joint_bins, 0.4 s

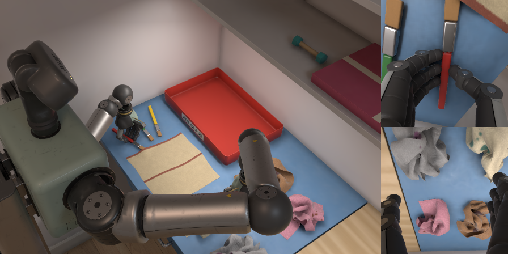R joints 107 45 -119 109 -70 6 62, 499 -253 178, 0 0 -100, 0 100 0, 126, tips 0 -75 145, 23 74 147, 0 74 147, -23 74 147. L joints 1 -7 28 110 -21 -110 8, 420 352 18, -1 0 -100, -96 -27 1, 9, tips 0 15 145, 23 -12 147, 0 -11 147, -23 -12 147. Torso joints 801. Base. Camera -92 -763 1349, 41 55 -73, 81 -59 1

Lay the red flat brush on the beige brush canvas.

128 128 128 128 128 128 128 255 128 128 128 128 128 128 128 128 128 128 128 128 129 128 133 130 128 126 122 0 128 128 128 128 128 128 128 128 128 128 128 128 128 128 128 128
